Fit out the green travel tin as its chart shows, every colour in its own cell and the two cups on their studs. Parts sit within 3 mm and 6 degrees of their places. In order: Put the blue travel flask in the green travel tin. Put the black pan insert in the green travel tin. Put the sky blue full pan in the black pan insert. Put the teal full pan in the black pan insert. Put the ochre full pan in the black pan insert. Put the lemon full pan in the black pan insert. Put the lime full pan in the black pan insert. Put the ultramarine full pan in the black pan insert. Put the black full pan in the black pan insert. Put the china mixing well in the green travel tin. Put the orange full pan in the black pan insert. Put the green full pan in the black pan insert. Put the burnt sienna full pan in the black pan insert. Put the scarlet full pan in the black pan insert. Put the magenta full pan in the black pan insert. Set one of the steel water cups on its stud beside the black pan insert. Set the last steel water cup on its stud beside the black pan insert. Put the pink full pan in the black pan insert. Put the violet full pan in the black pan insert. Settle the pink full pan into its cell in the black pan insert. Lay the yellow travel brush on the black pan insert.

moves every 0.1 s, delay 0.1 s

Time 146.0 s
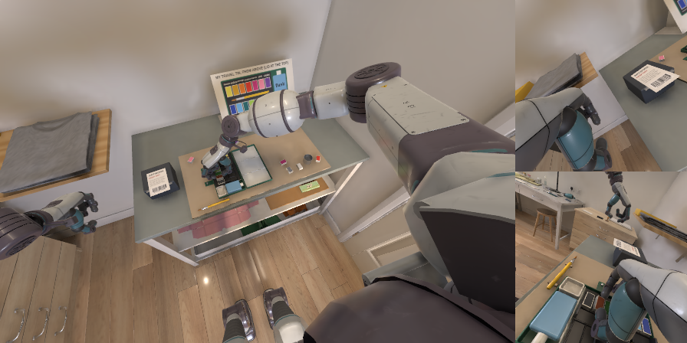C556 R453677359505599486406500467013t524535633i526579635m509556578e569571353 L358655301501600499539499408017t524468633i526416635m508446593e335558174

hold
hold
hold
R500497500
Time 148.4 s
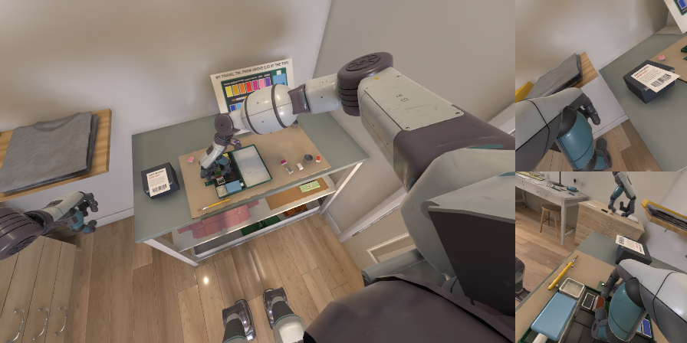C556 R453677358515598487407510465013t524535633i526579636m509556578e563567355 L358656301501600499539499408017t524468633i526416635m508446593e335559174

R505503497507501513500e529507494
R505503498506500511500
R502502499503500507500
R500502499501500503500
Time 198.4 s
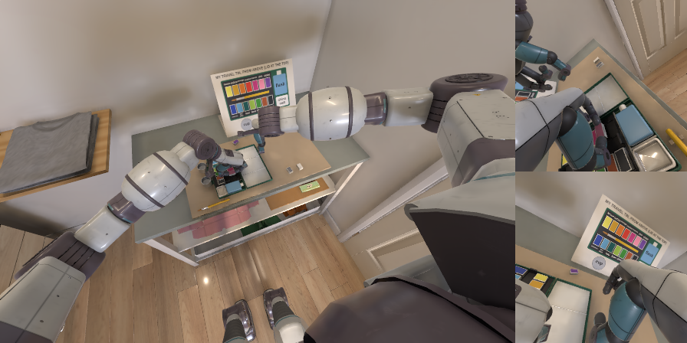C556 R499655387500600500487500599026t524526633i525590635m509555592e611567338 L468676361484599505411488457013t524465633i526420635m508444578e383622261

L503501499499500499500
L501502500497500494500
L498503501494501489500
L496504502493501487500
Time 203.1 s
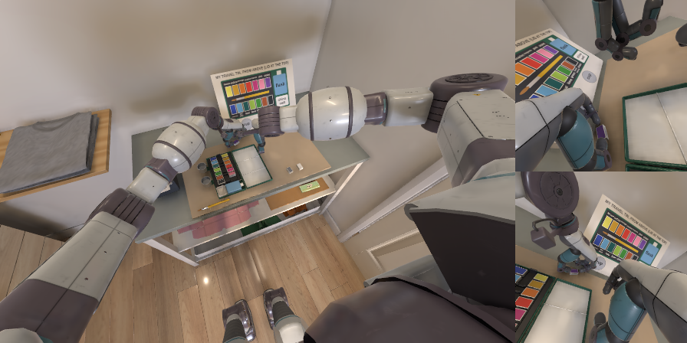C556 R499655387500600500487500599026t524526633i525590635m509555592e611567338 L469680411500600500435500424017t524468633i526415635m508446593e410616288

Lt500495500i500505500
hold
Li501505500
Lt500503500i500501500
Lt500501499i500502499m500500499
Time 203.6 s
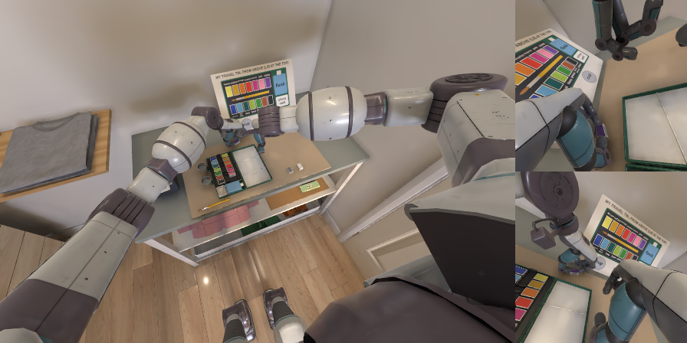C556 R499655387500600500487500599026t524526633i525590635m509555592e611567338 L469679411500600500435500424012t524464634i526419636m508446593e410616288

L500500500t500499498i500503498m500500497
L500495500t500497499i500504499m500501496
L500489498500501500500m500500496e493494501
L500481491499502500500t501497499i501504499m500500496e488494499
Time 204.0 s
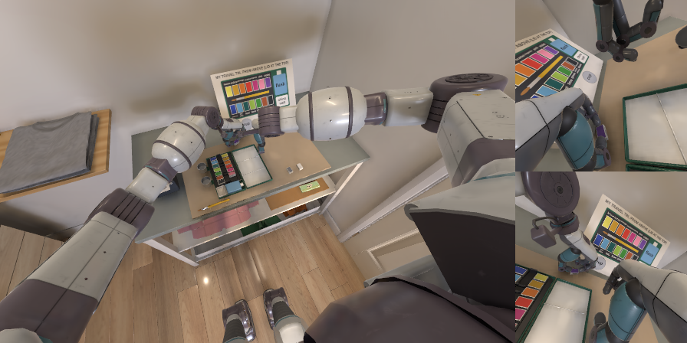C557 R499655387500600500487500599026t524526633i525590635m509555592e611567338 L469678411500600500434500424012t524465633i526421635m508446590e410616288

L501477482498504501500t501495498i501505498m500500496
L501481466496508501500i501506498m500500496
L501487452495511501500t500494498m500500496
L500494443493513501500
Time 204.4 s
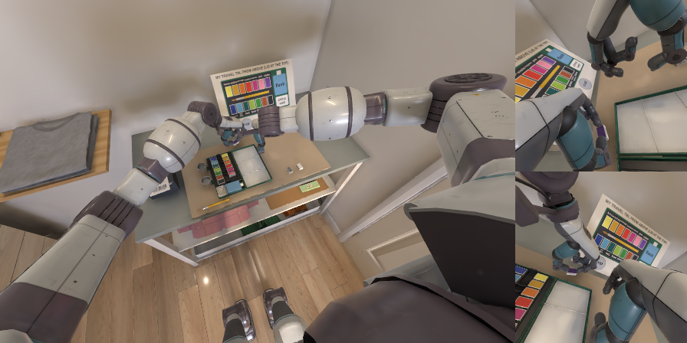C557 R499655387500600500487500599026t524526633i525590635m509555592e611567338 L469670401499600497428497430012t525465633i526421635m509446585e403615286

L501499439492514500500m500500496
L502500439492515500500
L502502439491514500500
L502504444491513500500m500499498e482502482
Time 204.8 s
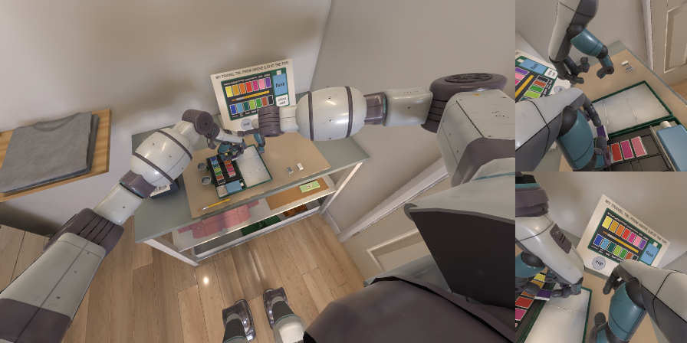C556 R499655387500600500487500599026t524526633i525590635m509555592e611567338 L470669376496599489416491446012t524465633i526421636m509446580e392619275

L502507452492511499500
L501509468494508499500
L500510482
L500508493498502500500
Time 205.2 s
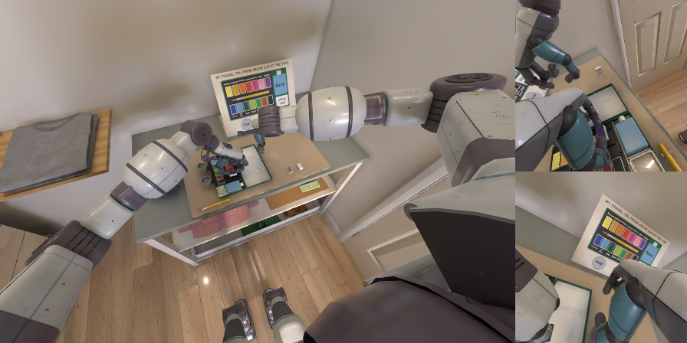C556 R499655387500600500487500599026t524526633i525590635m509555592e611567338 L470672358494598482410487459012t524465633i526421636m509445579e386620268

hold
hold
hold
hold
L500505500493498497500
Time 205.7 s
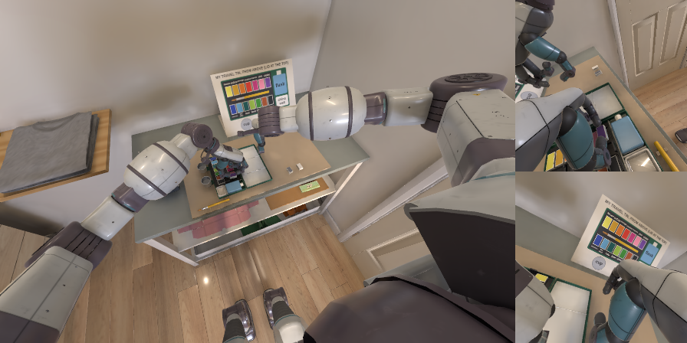C556 R499655387500600500487500599026t524526633i525590635m509555592e611567338 L470674357494598481409487460012t524465633i526421636m509445579e386621267

L500509501488497496500
L500509502491498497500
L500506502
L501503501
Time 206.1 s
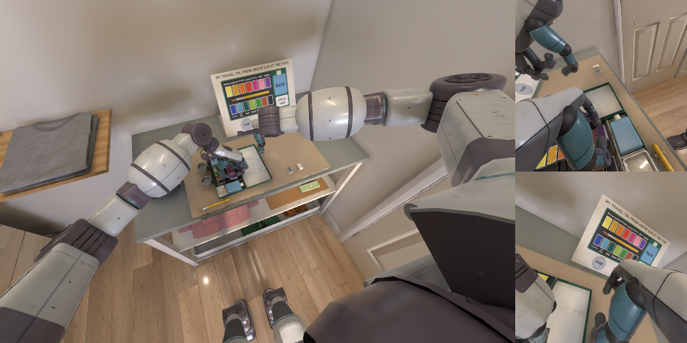C557 R499655387500600500487500599026t524526633i525590635m509555592e611567338 L470676357498595470410486459012t524465633i526421636m509445579e389621269

L501502501501500500500
L500501500507499498500
L499503498512499496500
L498503497514499496500
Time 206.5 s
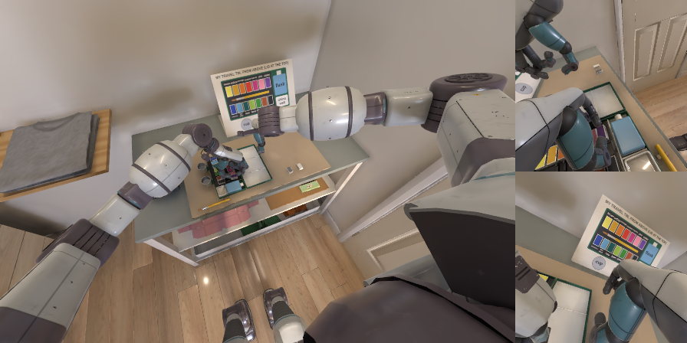C556 R499655387500600501487500599026t524526633i525590635m509555592e611567338 L470677358500596473410488458012t524465634i526421636m509445579e389622268

L498503497512500496500
L499502498507500498500
hold
hold
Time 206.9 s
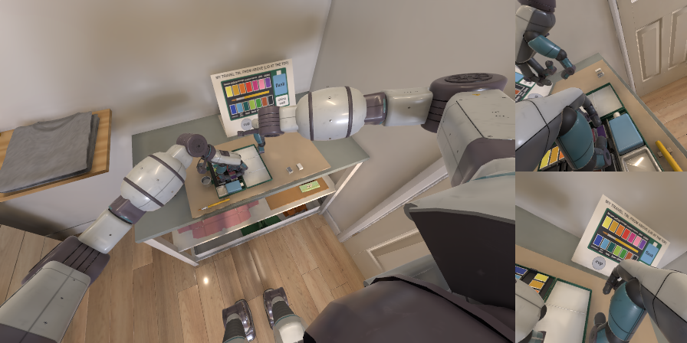C556 R499655388500600500487500599026t524526633i525590635m509555592e611567338 L470678357505599488410499457012t524465634i526421636m509445579e385625259

hold
Lt500495498i501504498
Lt500498499i500502499
Lt500501500i500499500
hold
Lt500502500i500499500
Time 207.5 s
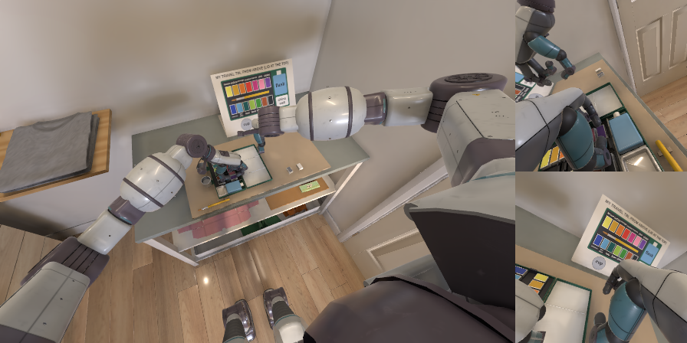C556 R499655387500600500487500599026t524526633i525590635m509555592e611567338 L470678357504599489410499457013t524466633i526420635m509445579e385625259

Lt500502500i500498500
Lt500503500i499497500
Lt500501500
L500499500
L500495500t500499500i500499500
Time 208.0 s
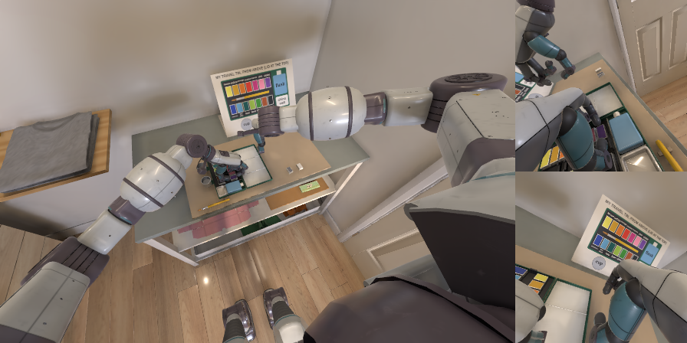C556 R499655387500600500487500599026t524526633i525590635m509555592e611567338 L470678357504599489410499457017t524469633i526418635m509445579e385625259

L500491499500499500500i500499500m500500501
L498486496500493500500i500499500m500501507
L495485491499486500500m500502509
L491487484499479501500m500502509
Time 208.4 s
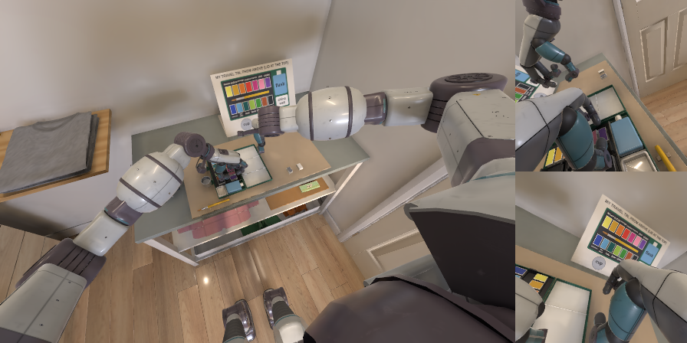C557 R499655387500600500487500599026t524526633i525590635m509555592e611567338 L470674356505599489413499451016t524468633i526417635m509445583e383625258

L489491480500473502500m500500507
L487494477500469503500m500499505
L487496475500466503500
L486497474501464503500
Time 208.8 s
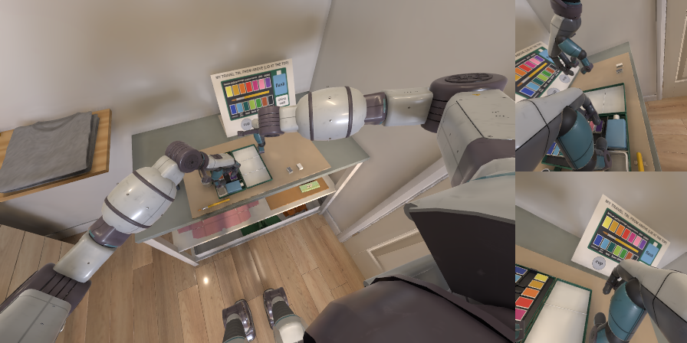C556 R499655387500600500487500599026t524526633i525590635m509555592e611567338 L465670348507599490439496421016t524468633i526416635m509446591e378628245

L487499474501464504500m500500501
L487501474501464504500
L487502474501464504500
L487504474501464505500
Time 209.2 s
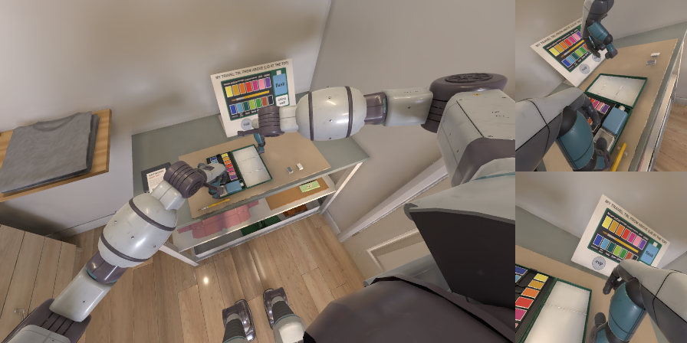C556 R499655387500600500487500599026t524526633i525590635m509555592e611567338 L459670337507600495487496401016t524468633i526416635m508446593e381636227

L487505475501464506500
L489508477501467506500
L491511479501472505500
L494514486501481504500
